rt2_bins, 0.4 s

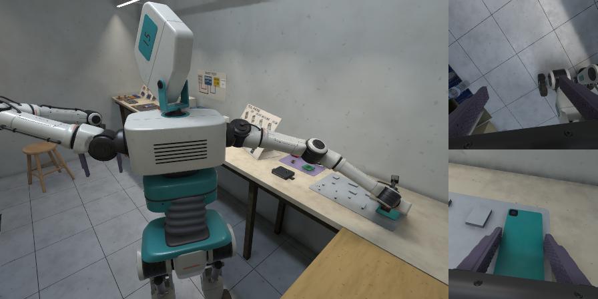R -190 -903 825, 32 -75 -57, -92 -39 1, 76. L 287 326 914, 0 0 -100, 0 -100 0, 128. Base. Camera -704 60 1446, 86 -28 -42, -29 -96 2

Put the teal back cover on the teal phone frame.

0 128 128 142 128 128 128 110 128 128 128 128 128 128 0 128 128 128
